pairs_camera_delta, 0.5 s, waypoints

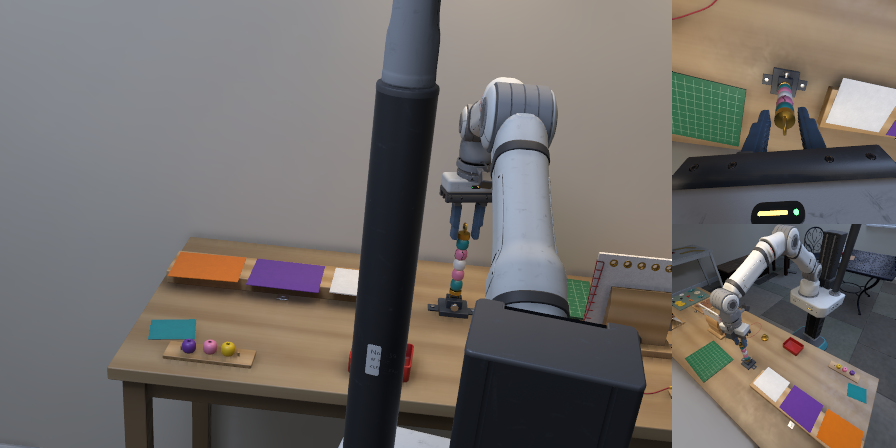R 256 17 1543, -7 91 40, -98 1 -18, 33. Camera 1588, 7 -92 -40

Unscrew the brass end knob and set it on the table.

position x=+0 y=-1 z=+0 rotation rx=-4.5 ry=+59.6 rz=+26.2
